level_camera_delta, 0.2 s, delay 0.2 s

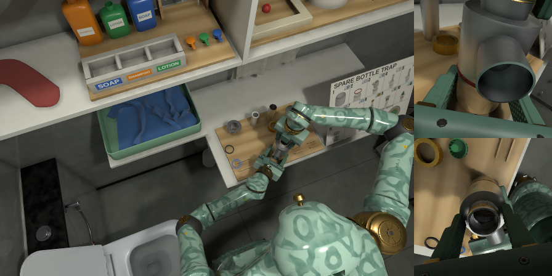R 293 958 440, 0 100 1, 77 1 -64, 49. L 290 1053 435, 56 24 80, 82 1 -57, 62. Base. Camera 1898, -1 90 43, 100 1 0

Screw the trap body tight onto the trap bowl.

R500500500500464500461 L500499500500500500490 B500500500
